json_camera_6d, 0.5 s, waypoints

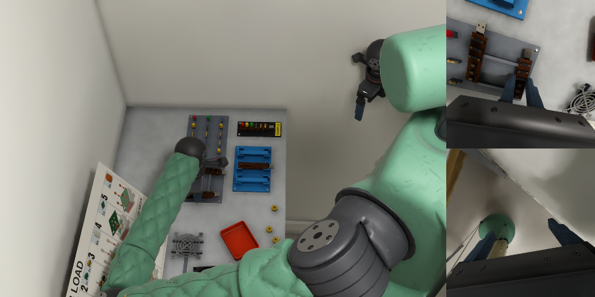R 444 -132 1781, 5 59 80, 68 -61 41, 110. L -75 134 1753, 6 59 80, -2 80 -59, 22. Base. Camera 2359, -6 -59 -80
{"right": {"position": [0.444, -0.132, 1.781], "rotation": [-0.736, -0.524, 0.429, 0.676, -0.612, 0.411], "gripper": 0.110}, "left": {"position": [-0.075, 0.134, 1.753], "rotation": [0.998, -0.020, -0.057, -0.018, 0.805, -0.593], "gripper": 0.022}, "base": [0.000, 0.000, 0.000]}

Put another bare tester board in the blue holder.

{"right": {"position": [0.444, -0.133, 1.781], "rotation": [-0.736, -0.524, 0.429, 0.676, -0.612, 0.411], "gripper": 0.110}, "left": {"position": [-0.069, 0.118, 1.735], "rotation": [0.998, -0.020, -0.057, -0.018, 0.806, -0.592], "gripper": 0.014}, "base": [0.000, 0.000, 0.000]}
